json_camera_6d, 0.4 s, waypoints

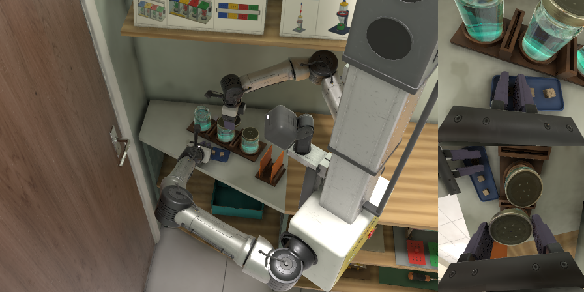R 51 -103 1814, 3 61 80, 30 -76 57, 64. L -54 4 1902, 33 -26 91, 93 29 -25, 12. Base. Camera 1540, -3 -61 -79
{"right": {"position": [0.051, -0.103, 1.814], "rotation": [-0.954, -0.220, 0.203, 0.299, -0.765, 0.571], "gripper": 0.064}, "left": {"position": [-0.054, 0.004, 1.902], "rotation": [0.195, -0.922, -0.336, 0.925, 0.286, -0.249], "gripper": 0.012}, "base": [0.000, 0.000, 0.000]}

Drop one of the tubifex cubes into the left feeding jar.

{"right": {"position": [0.051, -0.103, 1.814], "rotation": [-0.954, -0.220, 0.203, 0.299, -0.765, 0.571], "gripper": 0.054}, "left": {"position": [-0.057, -0.029, 1.875], "rotation": [0.188, -0.921, -0.342, 0.926, 0.282, -0.252], "gripper": 0.010}, "base": [0.000, 0.000, 0.000]}
